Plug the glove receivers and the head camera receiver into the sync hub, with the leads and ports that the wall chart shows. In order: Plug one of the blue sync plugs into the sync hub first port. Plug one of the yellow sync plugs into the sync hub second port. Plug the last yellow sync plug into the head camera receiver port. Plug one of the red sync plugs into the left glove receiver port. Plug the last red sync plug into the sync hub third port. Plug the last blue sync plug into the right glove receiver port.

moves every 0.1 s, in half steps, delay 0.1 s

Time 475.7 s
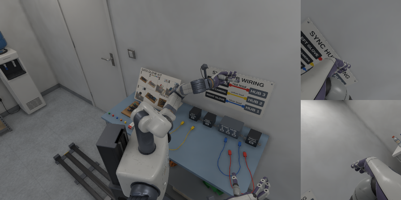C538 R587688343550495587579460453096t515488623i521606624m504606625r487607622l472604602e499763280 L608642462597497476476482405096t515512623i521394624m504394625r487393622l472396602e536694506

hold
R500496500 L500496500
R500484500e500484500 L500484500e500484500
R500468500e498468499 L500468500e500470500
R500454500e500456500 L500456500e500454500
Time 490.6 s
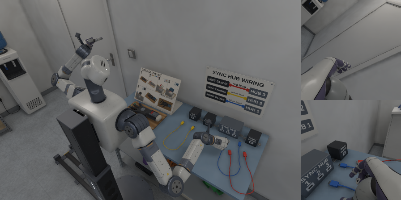C538 R599749440533575557589497454032t515512625i515575626m506543574r490540566l479539560e508726360 L396613581562497579577482439096t515512623i521394624m504394625r487393622l472396602e326665533

R523522508502500499500t500509500
R520522511t500501499i500493499
R516522512t501512497i502484496m500500497r500501498l500501498
R510514509t500504499i500496499m500500499r500501500l500500499e508500508
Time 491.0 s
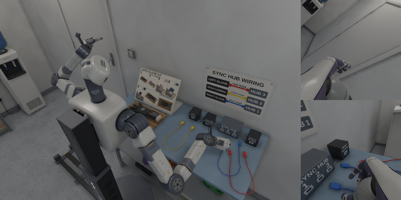C538 R604753442533574558589497454022t515519624i515569625m506543574r490540566l479539560e510728363 L396613581562497579577482439096t515512623i521394624m504394625r487393622l472396602e326665533

R503506503t501512498i501493498m500500498r500501498l500500498
Rt499498501i498509502m500500502r500500501l500500501
hold
hold
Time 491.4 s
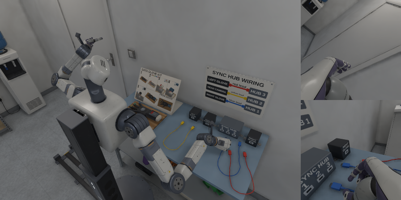C538 R604754443533574558589497454013t516527623i516566624m506543573r490541565l478539559e511728364 L396613581562497579577482439096t515512623i521394624m504394625r487393622l472396602e326665533

R509512515
R518526527i500501500
R526538537500502500500l501500500
R524542535
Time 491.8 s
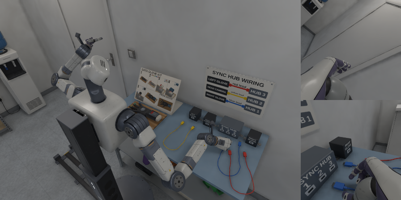C538 R607758446533574558589497454019t515523624i515570625m506543574r490540566l478539559e512729368 L396613581562497579577482439096t515512623i521394624m504394625r487393622l472396602e326665533

R519538525
R510530511
R501518502
hold
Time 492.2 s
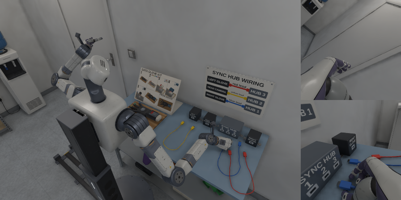C538 R610763450534574559588496453019t518524624i515571625m506543574r490540566l479539559e513731375 L396613581562497579577482439096t515512623i521394624m504394625r487393622l472396602e326665533

Rt496498501
Rt495498501
hold
R500510502t496504500i499495500
R501500502t497504500i500495500
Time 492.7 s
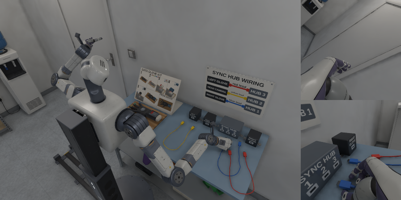C538 R610763450534573559588497453018t518524624i515571625m506543574r490540566l479539559e513731375 L396613581562497579577482439096t515512623i521394624m504394625r487393622l472396602e326665533

R502496500t497504500i500495500
Rt498505500i501495500
Rt499505500i500495500
Rt499505500i500495500
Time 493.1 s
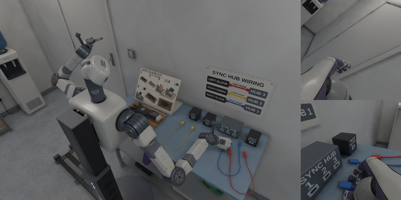C538 R610763451534574558588497453011t516528625i515566625m506543574r490540566l479539559e513731375 L397613581562497579577482439096t515512623i521394624m504394625r487393622l472396602e326665533

Rt499505500i500495500
hold
Rt500507498i501493498m500500499r500500499
Rt501514495i502486495m500500497r500500497l500500497
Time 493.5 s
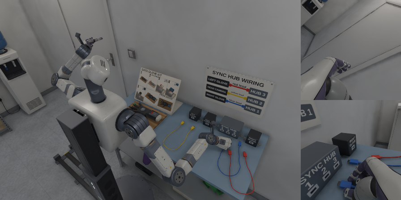C538 R610763451534574558588497453006t515532625i515562626m506543574r490540566l479539559e513731375 L396613581562497579577482439096t515512623i521394624m504394625r487393622l472396602e326665533

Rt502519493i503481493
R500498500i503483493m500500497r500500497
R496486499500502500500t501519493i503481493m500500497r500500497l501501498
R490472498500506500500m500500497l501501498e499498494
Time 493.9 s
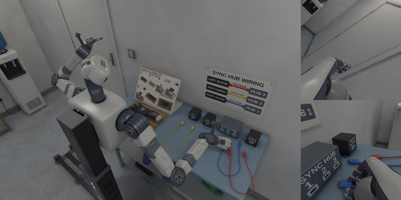C538 R610762450534574558588497453004t515533624i516560625m506544571r490540563l479539557e513731375 L396613581562497579577482439096t515512623i521394624m504394625r487393622l472396602e326665533

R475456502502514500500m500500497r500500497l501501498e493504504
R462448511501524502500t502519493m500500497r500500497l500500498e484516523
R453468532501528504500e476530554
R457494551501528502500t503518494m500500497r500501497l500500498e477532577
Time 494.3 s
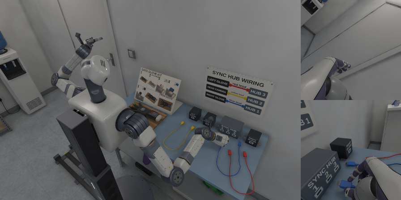C538 R605754451540574554582498443004t515534624i515561626m506544568r490540559l479540554e511732376 L396613581562497579577482439096t515512623i521394624m504394625r487393622l472396602e326665533

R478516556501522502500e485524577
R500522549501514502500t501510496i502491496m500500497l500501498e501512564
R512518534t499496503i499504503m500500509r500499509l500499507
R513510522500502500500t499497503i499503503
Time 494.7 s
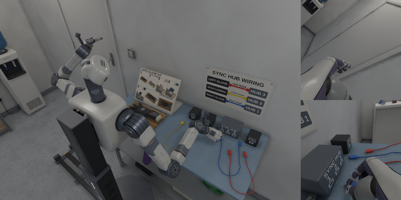C538 R601757461545574549574500432000t516542622i517552623m506544565r490541557l479541552e508737390 L396613582562497579577482439096t515512623i521394624m504394625r487393622l472396602e326665533

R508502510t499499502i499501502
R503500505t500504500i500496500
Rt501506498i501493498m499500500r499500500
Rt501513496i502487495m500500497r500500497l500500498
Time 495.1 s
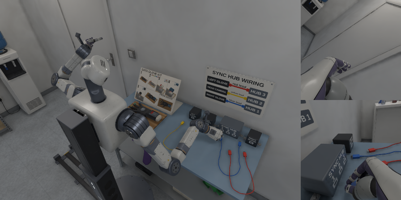C538 R603757463546574549573500432000t515541624i516554626m506544574r490540566l479539559e510737394 L396613581562497579577482439096t515512623i521394624m504394625r487393622l472396602e326665533

Rt502513495i503486494r500500497l501500497
R499498498t501508497i501492497l501500498
R494486492t501501499i500499499l501500500
R486474480t500489500i498511500m500500502r500500502l500500502
